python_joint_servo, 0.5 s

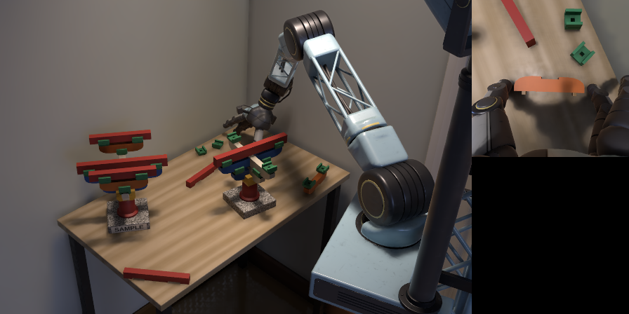R joints 39 60 -13 79 50 54 -37, 689 -486 22, 32 32 -89, 72 -69 1, 150, tips 0 -88 176, 30 125 156, 0 85 178, -30 125 157. Torso joints 469. Camera -102 1186 1226, 36 -74 -56, -89 -45 1
arm.servo_j([0.679, 1.049, -0.224, 1.383, 0.869, 0.941, -0.646])
arm.gripper.move(0.150)
arm.move_thumb(0.000, -0.088, 0.176)
arm.move_index(0.030, 0.125, 0.156)
arm.move_middle(0.000, 0.085, 0.178)
arm.move_ring(-0.030, 0.125, 0.157)
torso.move(0.469)

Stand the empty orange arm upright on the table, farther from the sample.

arm.servo_j([0.680, 1.049, -0.223, 1.384, 0.871, 0.938, -0.649])
arm.gripper.move(0.131)
arm.move_thumb(0.000, -0.078, 0.179)
arm.move_index(0.030, 0.124, 0.156)
arm.move_middle(0.000, 0.076, 0.180)
